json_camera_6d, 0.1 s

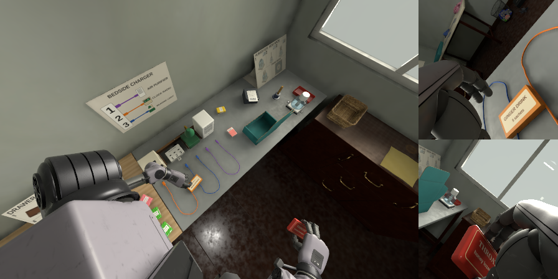R 362 360 555, 27 5 96, 56 -82 -11, 50, tips 16 14 125, 23 79 126, 5 79 126, -12 43 56, -28 40 51. L -157 248 868, 29 11 95, -77 -56 30, 76, tips 15 -1 124, 25 -92 125, 5 -93 125, -11 -40 66, -27 -37 60. Base. Camera 1011, 0 -40 -91
{"right": {"position": [0.362, 0.360, 0.555], "rotation": [-0.782, -0.571, 0.251, 0.562, -0.819, -0.114], "gripper": 0.050, "thumb": [0.016, 0.014, 0.125], "index": [0.023, 0.079, 0.126], "middle": [0.005, 0.079, 0.126], "ring": [-0.012, 0.043, 0.056], "little": [-0.028, 0.040, 0.051]}, "left": {"position": [-0.157, 0.248, 0.868], "rotation": [-0.567, 0.820, 0.080, -0.770, -0.561, 0.302], "gripper": 0.076, "thumb": [0.015, -0.001, 0.124], "index": [0.025, -0.092, 0.125], "middle": [0.005, -0.093, 0.125], "ring": [-0.011, -0.040, 0.066], "little": [-0.027, -0.037, 0.060]}, "base": [0.000, 0.000, 0.000]}

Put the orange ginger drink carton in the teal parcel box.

{"right": {"position": [0.362, 0.361, 0.554], "rotation": [-0.782, -0.571, 0.252, 0.562, -0.819, -0.114], "gripper": 0.035, "thumb": [0.018, 0.037, 0.121], "index": [0.022, 0.067, 0.123], "middle": [0.005, 0.068, 0.123], "ring": [-0.012, 0.043, 0.056], "little": [-0.027, 0.040, 0.051]}, "left": {"position": [-0.134, 0.275, 0.895], "rotation": [-0.572, 0.817, 0.081, -0.766, -0.566, 0.306], "gripper": 0.076, "thumb": [0.015, -0.001, 0.124], "index": [0.025, -0.092, 0.125], "middle": [0.005, -0.092, 0.125], "ring": [-0.011, -0.039, 0.067], "little": [-0.027, -0.038, 0.059]}, "base": [0.000, 0.000, 0.000]}
